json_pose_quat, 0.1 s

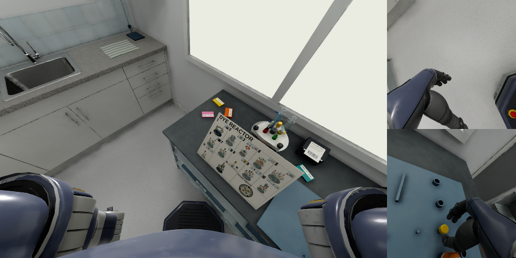R -115 -664 860, 0 0 -100, 26 -96 1, 35, tips 14 22 125, 24 71 125, 6 72 125, -10 40 66, -21 39 60. L 28 467 595, -38 -44 -81, -38 -73 57, 96, tips 15 12 123, 21 -106 124, 4 -106 125, -13 -107 122, -28 -104 102. Base. Camera 102 2 1570, 57 2 -82, 4 -100 0
{"right": {"position": [-0.115, -0.664, 0.860], "rotation": [0.003, 0.991, 0.133, 0.002], "gripper": 0.035, "thumb": [0.014, 0.022, 0.125], "index": [0.024, 0.071, 0.125], "middle": [0.006, 0.072, 0.125], "ring": [-0.010, 0.040, 0.066], "little": [-0.021, 0.039, 0.060]}, "left": {"position": [0.028, 0.467, 0.595], "rotation": [0.276, 0.919, -0.248, -0.134], "gripper": 0.096, "thumb": [0.015, 0.012, 0.123], "index": [0.021, -0.106, 0.124], "middle": [0.004, -0.106, 0.125], "ring": [-0.013, -0.107, 0.122], "little": [-0.028, -0.104, 0.102]}, "base": [0.000, 0.000, 0.000]}

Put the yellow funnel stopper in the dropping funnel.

{"right": {"position": [-0.114, -0.664, 0.849], "gripper": 0.034, "thumb": [0.015, 0.021, 0.125], "little": [-0.021, 0.039, 0.059]}}
